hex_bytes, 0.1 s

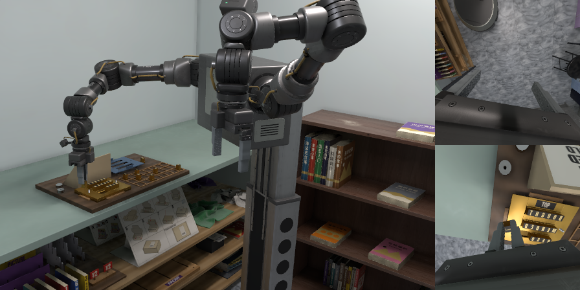R -488 671 1641, 0 100 0, 22 0 97, 14. L 40 342 995, 0 100 0, 47 0 -88, 110. Base. Camera 762, 1 30 95, 100 -4 0

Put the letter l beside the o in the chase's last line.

7788167FE7FD7F456FFFF800800800800800800000800800800
